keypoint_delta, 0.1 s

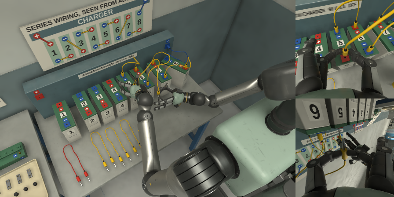R 79 974 710, -99 1 14, -14 1 -99, 9, tips 0 -15 129, 23 86 142, 0 11 130, -23 80 144. L -53 949 749, -26 53 81, 97 11 23, 10, tips 0 17 145, 23 -77 146, 0 -12 146, -23 -77 145. Base. Camera 1918, 2 82 57, 100 -2 0

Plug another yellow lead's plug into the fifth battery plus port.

R500500500498500491501499509t500508496i500500500m500486492r500500500 L501513500488498497508500502t500490496i500500500m500515493r500500500 B500500500
